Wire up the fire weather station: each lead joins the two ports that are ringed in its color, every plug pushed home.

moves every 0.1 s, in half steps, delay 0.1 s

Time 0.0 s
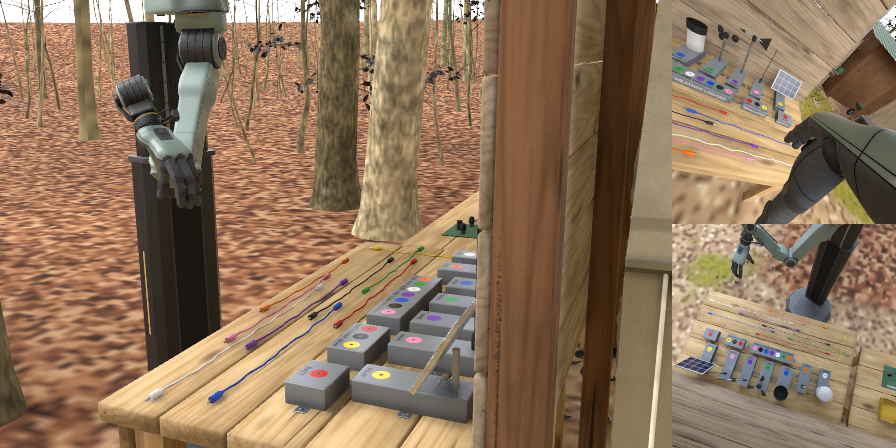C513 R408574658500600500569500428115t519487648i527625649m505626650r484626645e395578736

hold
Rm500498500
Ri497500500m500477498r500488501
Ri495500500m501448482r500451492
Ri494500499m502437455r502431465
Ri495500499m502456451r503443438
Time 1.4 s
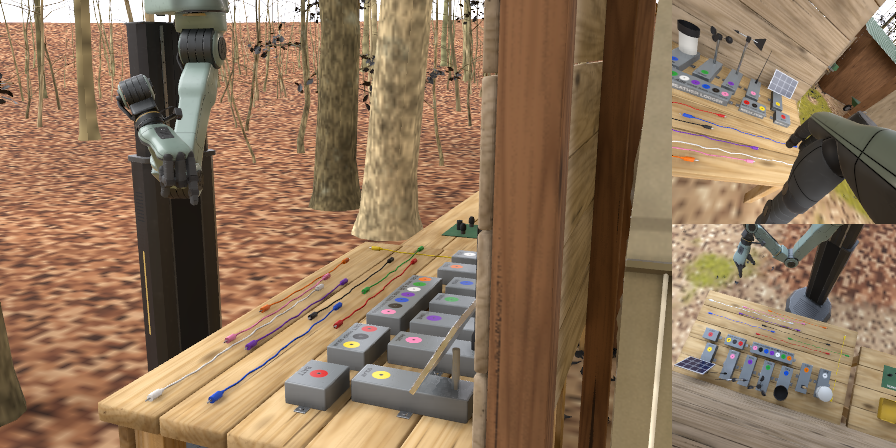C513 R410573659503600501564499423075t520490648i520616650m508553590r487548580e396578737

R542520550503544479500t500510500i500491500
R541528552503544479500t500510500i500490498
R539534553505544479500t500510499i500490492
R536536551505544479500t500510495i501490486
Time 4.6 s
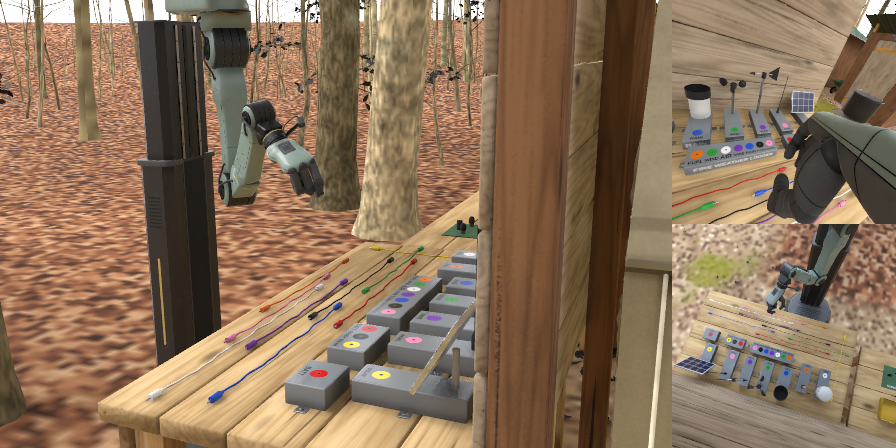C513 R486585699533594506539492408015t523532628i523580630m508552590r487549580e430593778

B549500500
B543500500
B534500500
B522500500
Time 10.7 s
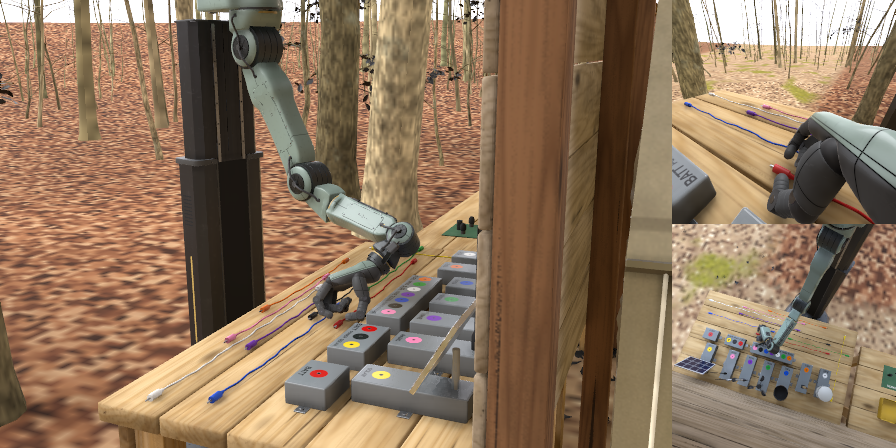C513 R499651655481582446403493522015t523532628i523580630m508552590r487549580e482581738

R500506500
R500508500
R500508500
R500510500
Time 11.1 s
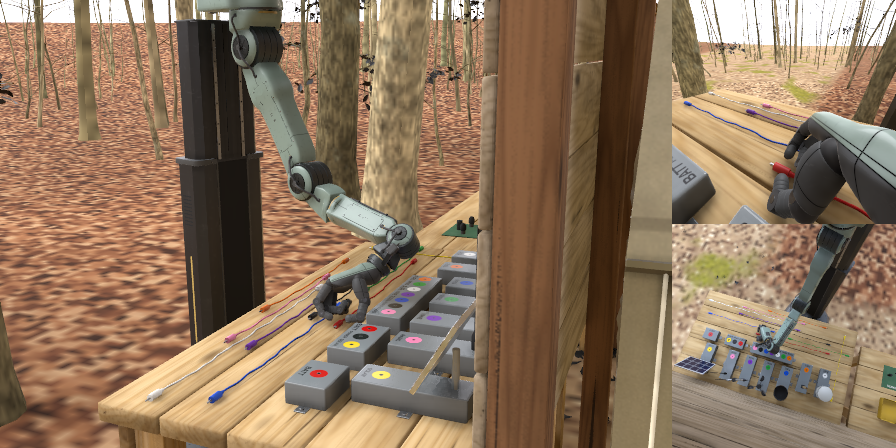C513 R499653655481582446403493522015t523532628i523580630m508552590r487549580e482581738

R500510500
R500508500
R500508500
R500508500
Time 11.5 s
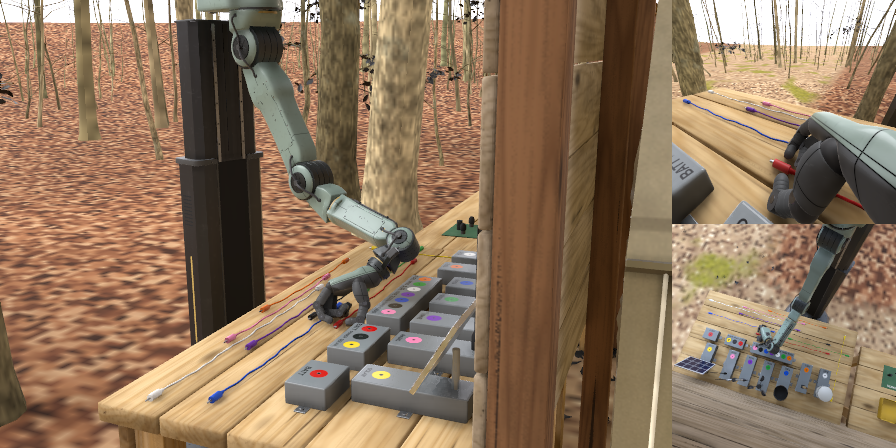C513 R499655655481582446403493522015t523532628i523580630m508552590r487549580e483580737

R500512500
R498500500
R498498500t498499502
hold
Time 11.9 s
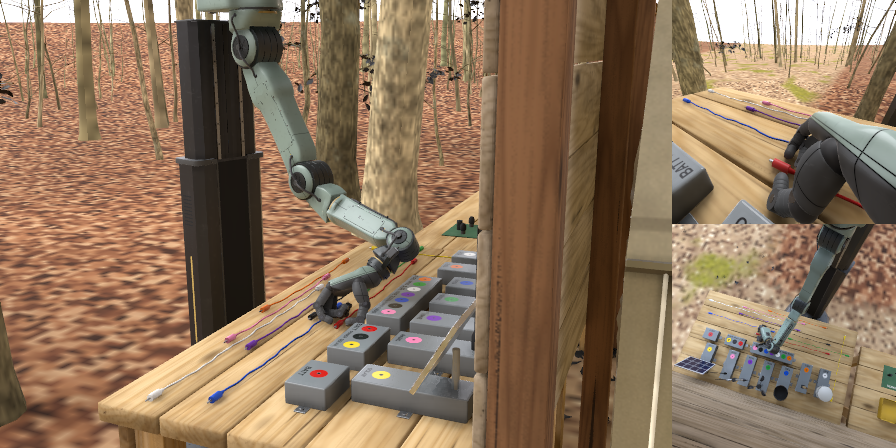C513 R499655655482582446403493522014t523533628i523580630m508552590r487549580e483580737

hold
hold
Rt499499501
hold
R498500500
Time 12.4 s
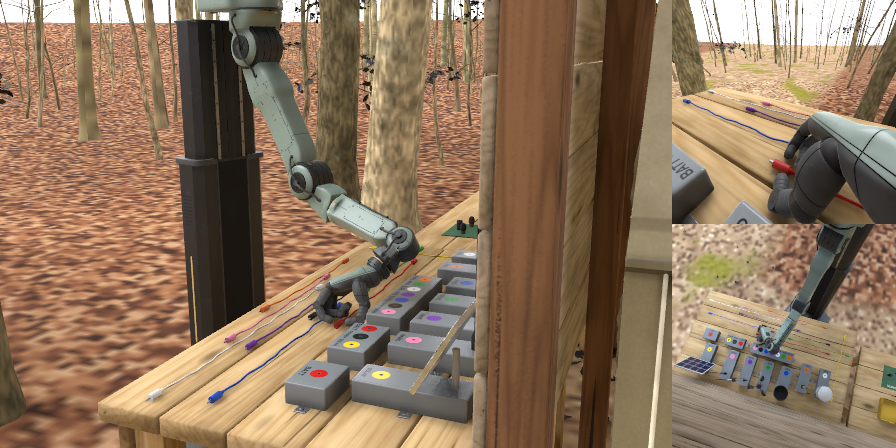C513 R499654655482582446403493522014t522533629i523580630m508552590r487549580e483580737

R498498500498500502500
R498498500t499499501
Rt500503500i500497500
Rt500506499i500495500
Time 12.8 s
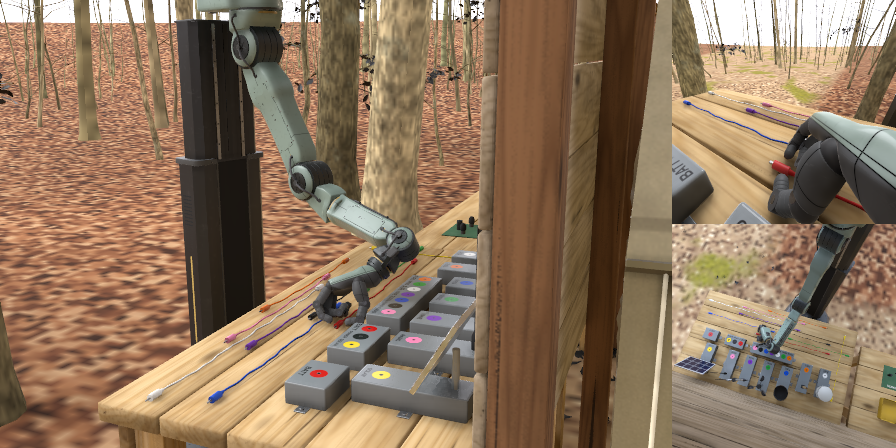C513 R499654655481582445403492522015t522532630i523580630m508552590r487549580e483580738

R500502500
Ri500495500
Ri500495500
Rt500501500i500495500
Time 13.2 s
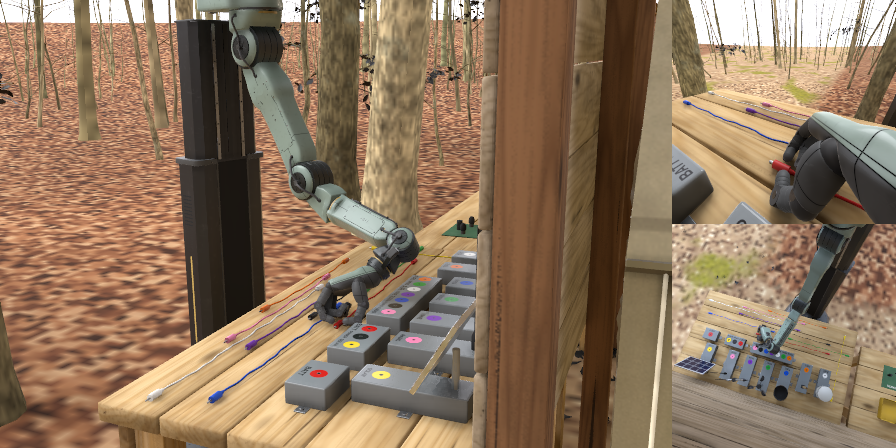C513 R499654655481582445403492522006t522538629i524574631m508552590r487549580e483580738

Rt500502500i500495500
Rt500503500i500495500
Rt500504500i501495500
Rt500501499i500498499r500500499
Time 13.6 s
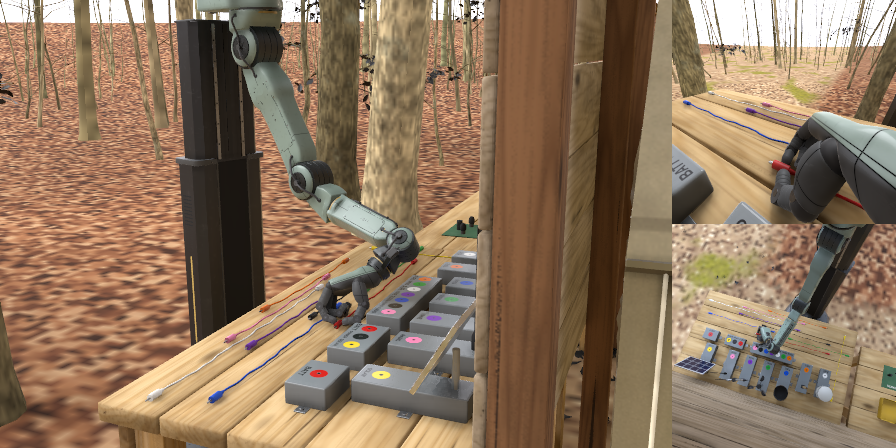C513 R499654655481582445403492522002t522540629i524569631m508552590r487549580e483580738

R500498500t501504497i501496496m500500497r500500497
R500492500t501508496i501493495m500499496r500500496
R500482500i501493496m500500496r500500496
R500470500m500500496r500500497
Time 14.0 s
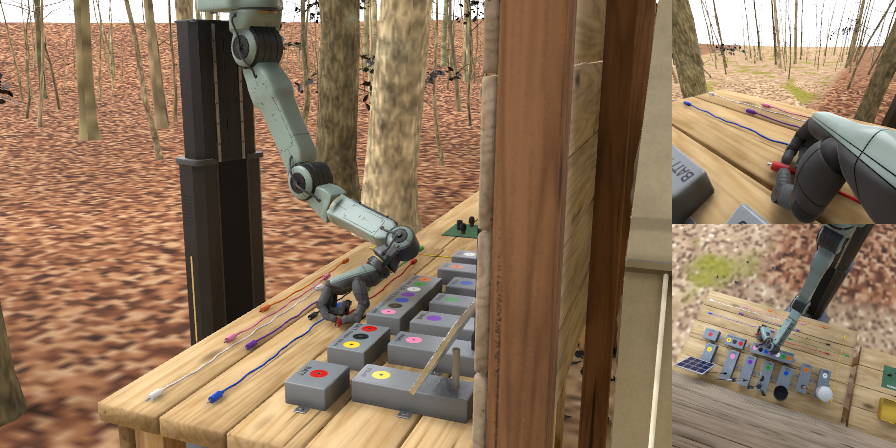C513 R499653655481582445403492522000t522541628i525568630m508552587r487549577e483581738

R498470500t501505499i501495498m500500496r500500497
R500484500t501503499i501496498m500500496r500500497
Rm500500496r500500497
Rm500500496r500501497
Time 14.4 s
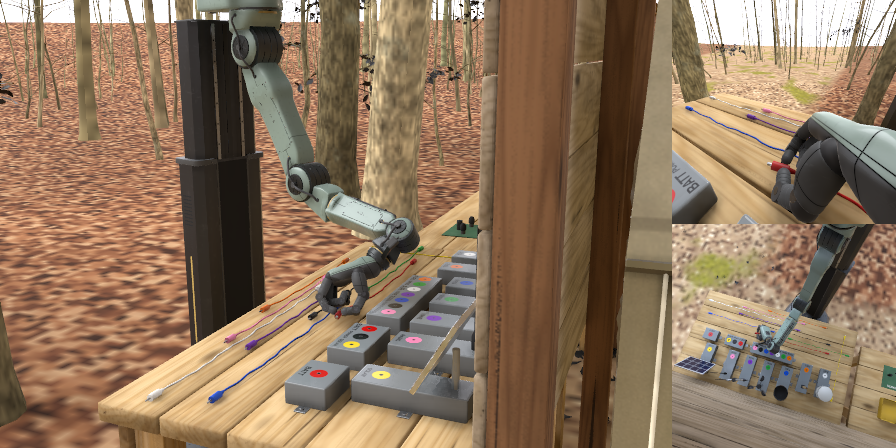C513 R499648655481582446403492522000t522541628i525568631m508552581r487549573e481582739

Rm500500496r500501497
R500492498505494505500t500504499i500495498m500501497r500501497
R502476498513482518500
R503464495518472527500i501495498m500501499r499502499
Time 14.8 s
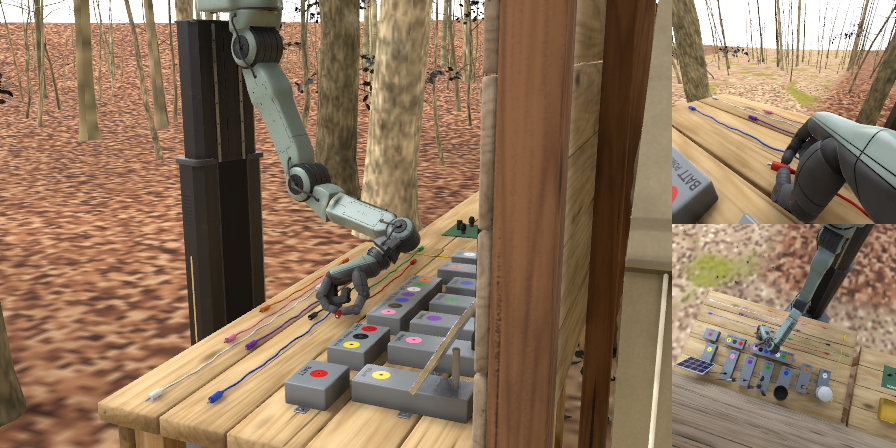C513 R499647655480583447402488519000t522541628i524568631m508553577r487550569e481582739

R507460491523466533500t501505498i501494497r499502499
R508462489526462534500t501506497i501493496
R512462484526462534500t501507497
R513464482526462536500t501508496i502492495
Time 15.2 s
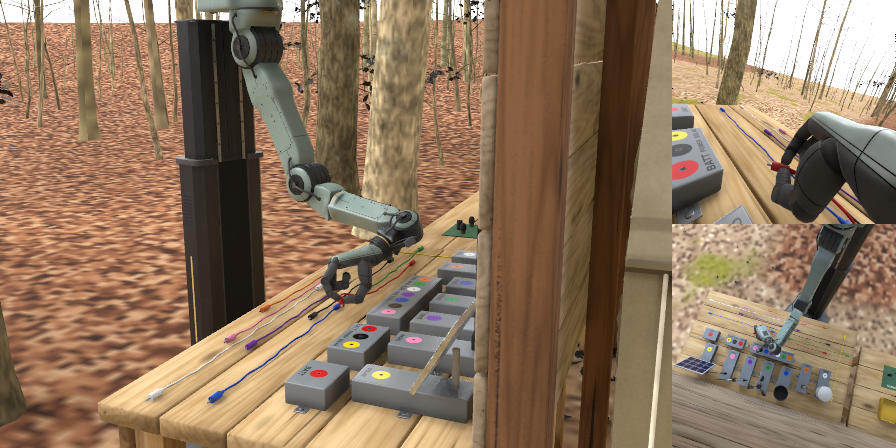C513 R500639653472586457407464488001t522541629i524567631m508554576r486552568e481582741

R517466477524462537500t501509496i502491495
R516472475524462535500i502490495
R518474473526462534500
R520478471526460534500
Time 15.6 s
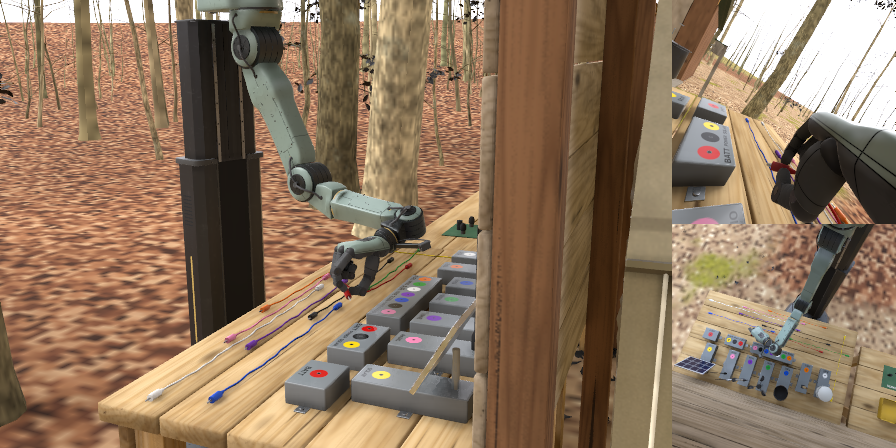C513 R503631648460585465428448455001t522541629i525567631m508554576r486552567e482582741

R521480468526460534500
R521486468524462535500
R523490466524462535500
R523494464526462534500
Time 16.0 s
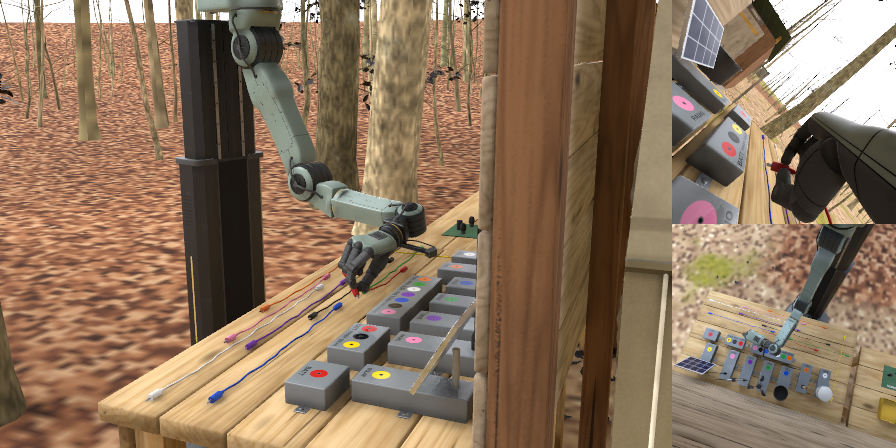C513 R507627641448579468461445427001t522541629i525567631m508554576r486552567e482582741

R523496464526462534500
R523500464526460534500
R521504464526460534500
R519508465525460533500
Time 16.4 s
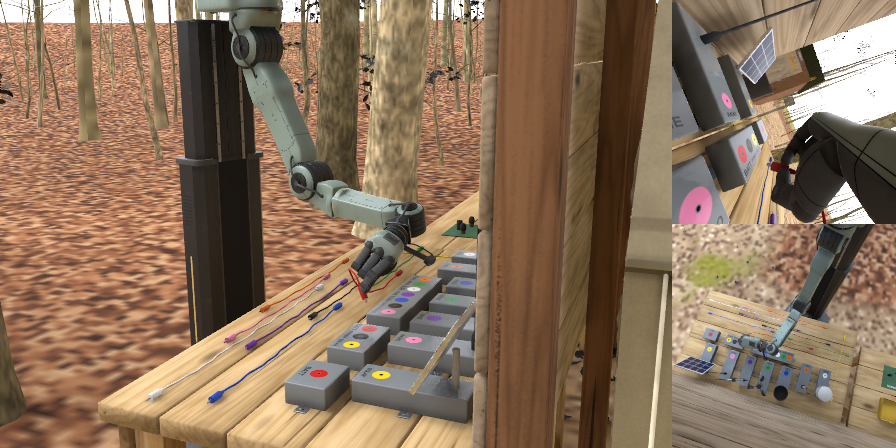C513 R512626633437570467498456410000t522541629i525567631m508554576r486552567e483581738

R517512465525462533500
R515516465526462534500
R511522466528460534500
R506526471527462530500
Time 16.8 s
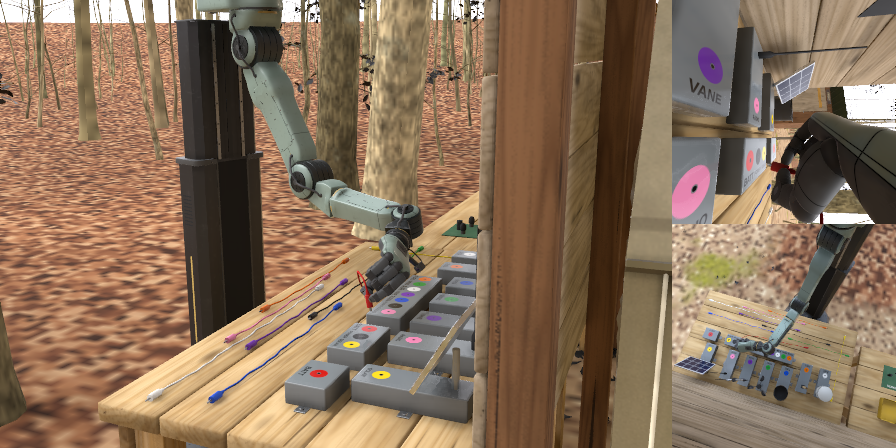C513 R515629625430559461534480408000t522541629i525567631m508554576r486552567e483579735

R499530478523466529500
R494526485518474522500
R497514492509486509500
R500504498t502508497i502492495
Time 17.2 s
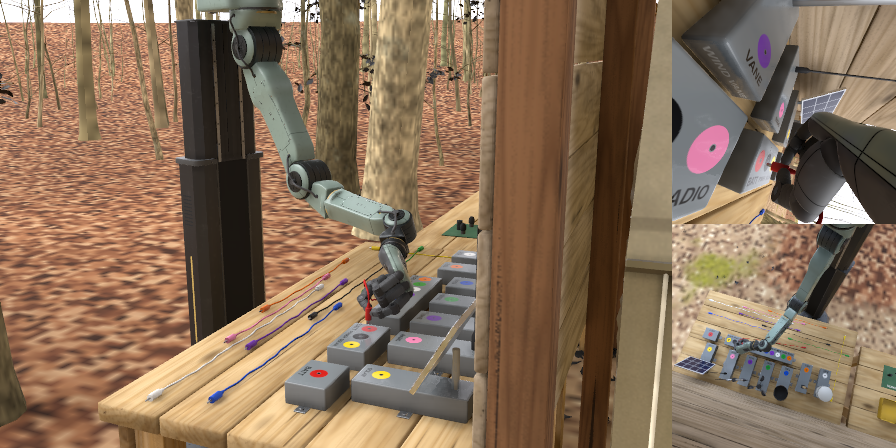C513 R515634620428552454555503417000t522541629i525567631m508554576r486552567e482579733

Rt501505498i501494496m500501499
Ri500494497
R498502502498500498500
R499506504497500494500m500500501
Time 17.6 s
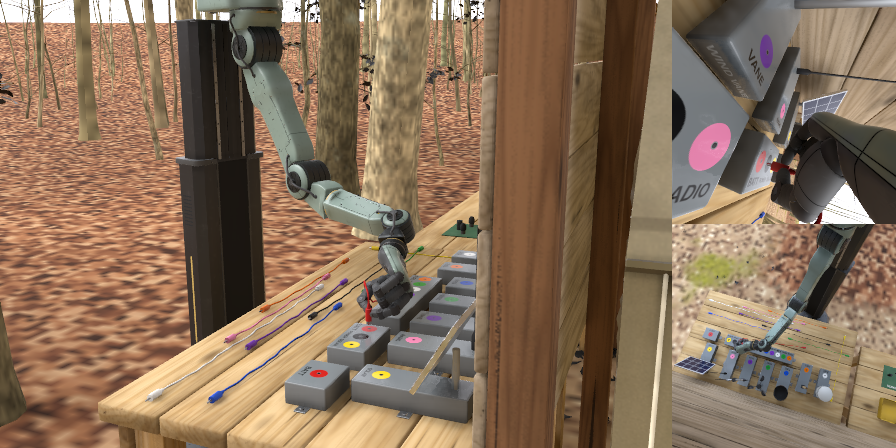C513 R515634620429553454556503417001t522541629i524567631m508555575r486552567e481579733

R501510504497500492500
R500510502
R500510500
R500508500
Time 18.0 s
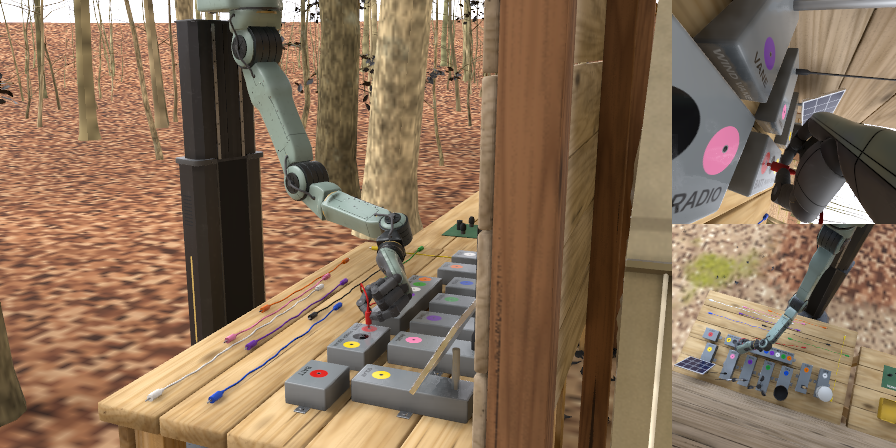C513 R515636621431554453556499417001t522541629i524567632m508554576r486552567e480580734

R500506500t500506498i501494497
hold
Rt501507497i502493496
Rt501508497i502492496
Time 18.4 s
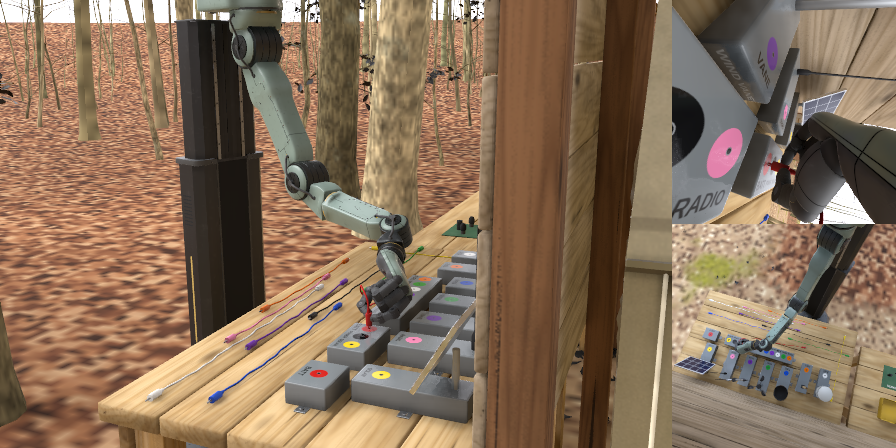C513 R515637620431554453556499417001t522541629i524567632m508554576r486552567e480580734

Rt501509496i502491495
Ri501490494
Rt502510495i502489493
hold
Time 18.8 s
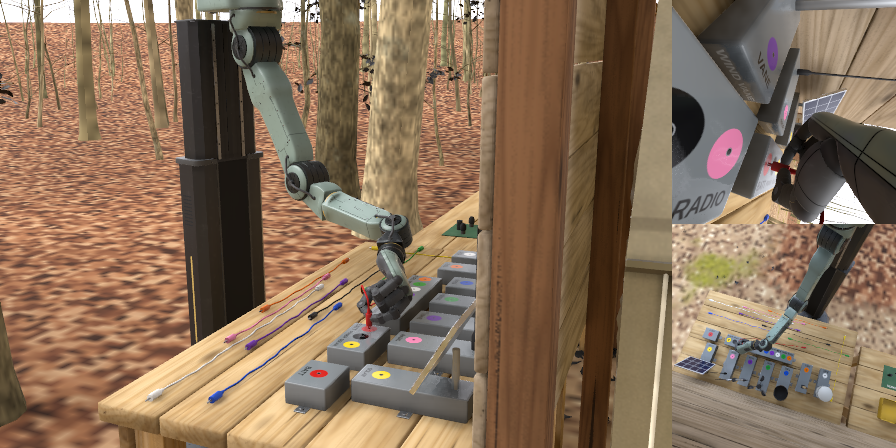C513 R515637620431555453556499417001t522541629i524567632m508554576r486552567e480580734

hold
hold
hold
hold
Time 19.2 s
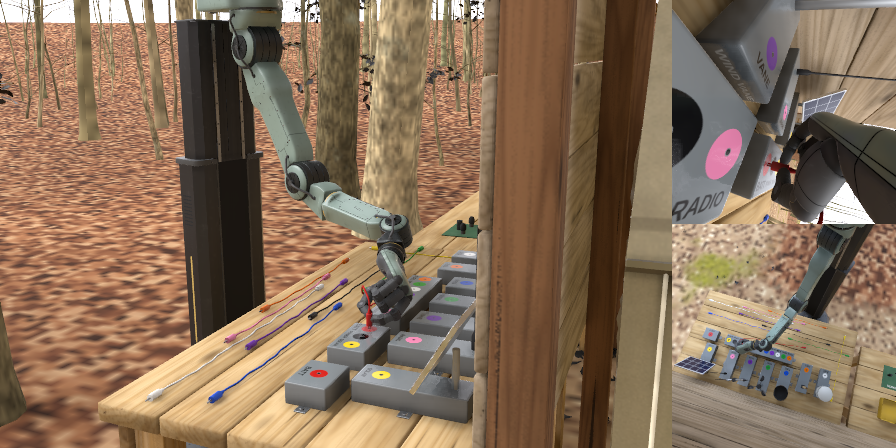C513 R515637620431555452556499417000t522541629i527567632m508554576r486552567e480580734

R498504502498502486500t502513494i501486492
R496506503494502473500t503520489i502479486m500499501r500499501
R496508503493502467500t505525485i502475481
R496508503495502468500t506525485m500499500
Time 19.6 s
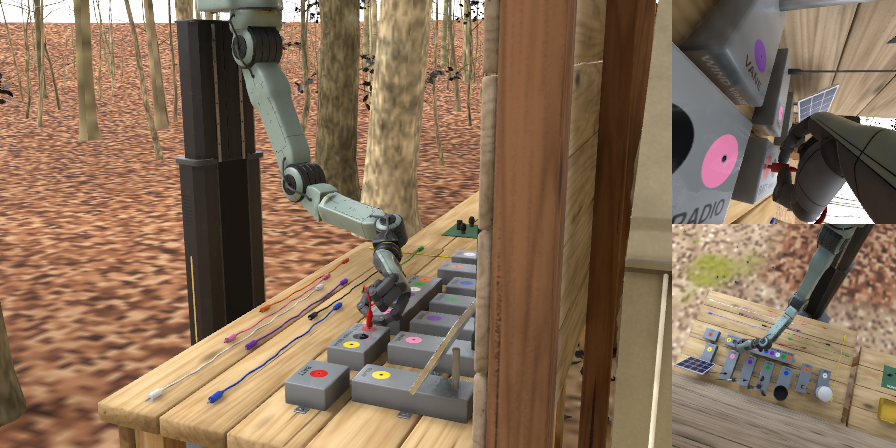C513 R515637620438562451554489417000t520542628i528567632m508554577r486551568e478581735

R498508500497500480500t507526485i504474481m500500499r500501499
R500510498t505526484
R502514498t505527484
R502518500
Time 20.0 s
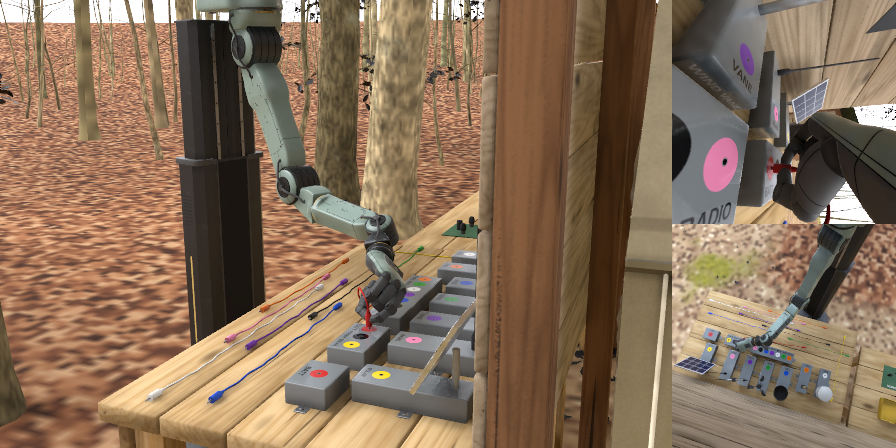C513 R515638621446567450552480417000t521542629i525567632m508554576r486552567e474584738

R500522500
R500522498
R500524498
R500524498
